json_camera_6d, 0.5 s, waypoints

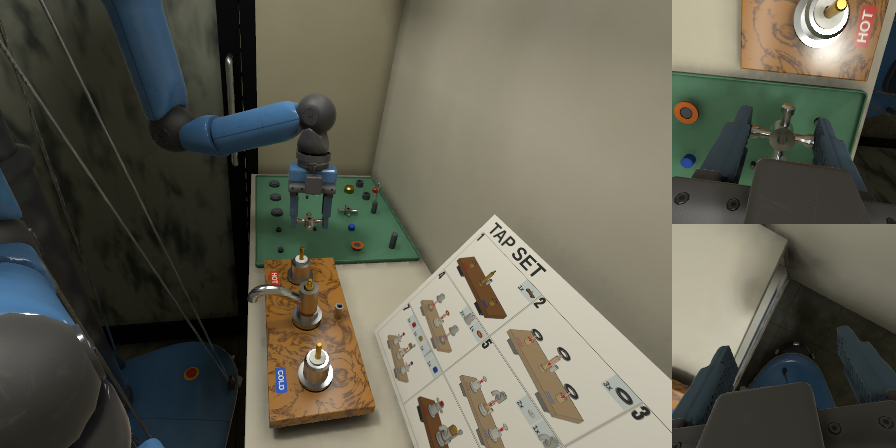R -133 280 239, 8 91 42, -66 36 -66, 94. L -58 -6 719, -9 90 42, -99 -3 -16, 57. Base. Camera 511, 11 -82 -56
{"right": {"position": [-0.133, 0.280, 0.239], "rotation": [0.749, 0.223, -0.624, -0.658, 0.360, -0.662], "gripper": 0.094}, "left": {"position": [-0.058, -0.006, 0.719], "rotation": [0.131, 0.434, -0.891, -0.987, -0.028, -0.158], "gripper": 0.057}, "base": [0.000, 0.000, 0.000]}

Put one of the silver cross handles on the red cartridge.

{"right": {"position": [-0.133, 0.280, 0.239], "rotation": [0.749, 0.224, -0.624, -0.658, 0.360, -0.661], "gripper": 0.094}, "left": {"position": [-0.059, 0.014, 0.617], "rotation": [0.204, 0.418, -0.885, -0.975, 0.011, -0.220], "gripper": 0.047}, "base": [0.000, 0.000, 0.000]}
